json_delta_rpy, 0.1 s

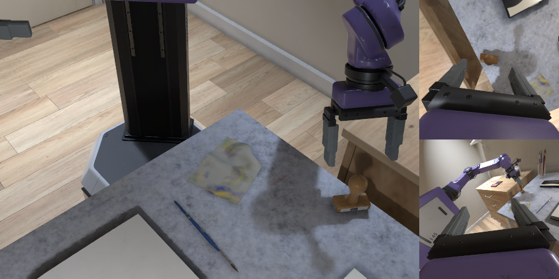R 445 -83 292, -18 98 -7, 96 16 -24, 94. L 567 475 116, 31 9 -94, 16 -99 -4, 94. Camera 1112 253 671, -71 -4 -70, -6 100 1

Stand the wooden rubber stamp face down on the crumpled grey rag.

{}
